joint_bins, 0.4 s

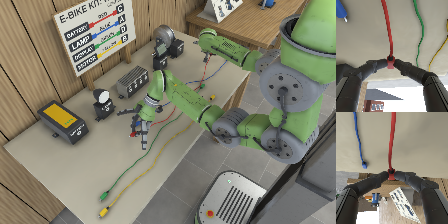R joints 5 -9 50 53 -15 -94 11, 546 -411 948, 19 -70 -69, 96 26 0, 7, tips 18 -11 145, 18 12 145, -18 103 129, -18 -100 130. L joints -9 -17 61 52 -3 -108 23, 525 282 943, 19 58 -79, -95 32 0, 7, tips 18 9 146, 18 -14 146, -18 -103 128, -18 103 128. Torso joints 817. Base. Camera 75 649 1713, 39 -53 -75, -80 -59 0

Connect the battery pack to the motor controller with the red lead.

95 103 138 150 130 142 99 0 128 128 128 128 128 128 128 128 128 128 128 128 161 104 130 160 125 185 24 1 128 128 128 128 128 128 128 128 128 128 128 128 128 128 128 128
